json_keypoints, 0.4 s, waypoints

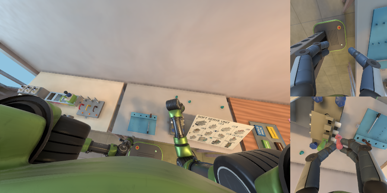R 424 -184 234, 0 1 -100, -39 92 1, 6, tips 0 -13 145, 12 13 147, -12 9 146. L 148 148 78, 0 0 -100, 97 -26 0, 48, tips 0 34 146, 12 -32 147, -12 -32 146. Base. Camera 98 12 1022, 50 8 -86, 16 -99 0
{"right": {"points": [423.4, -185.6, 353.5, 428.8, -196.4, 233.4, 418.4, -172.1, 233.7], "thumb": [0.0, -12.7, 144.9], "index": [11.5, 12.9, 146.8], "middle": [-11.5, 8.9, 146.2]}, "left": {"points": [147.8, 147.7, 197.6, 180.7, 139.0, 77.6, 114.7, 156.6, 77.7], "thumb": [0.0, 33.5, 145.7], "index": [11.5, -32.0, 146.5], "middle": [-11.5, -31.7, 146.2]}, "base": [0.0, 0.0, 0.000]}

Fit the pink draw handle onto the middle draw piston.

{"right": {"points": [421.8, -202.9, 352.6, 425.5, -212.2, 232.6, 418.3, -193.6, 232.6], "thumb": [0.0, -6.1, 142.0], "index": [11.5, 5.0, 143.7], "middle": [-11.5, 3.9, 144.2]}, "left": {"points": [147.9, 147.9, 197.6, 181.1, 139.1, 77.6, 114.6, 156.8, 77.6], "thumb": [0.0, 34.0, 145.5], "index": [11.5, -32.7, 146.4], "middle": [-11.5, -31.8, 146.1]}, "base": [0.0, 0.2, 0.000]}
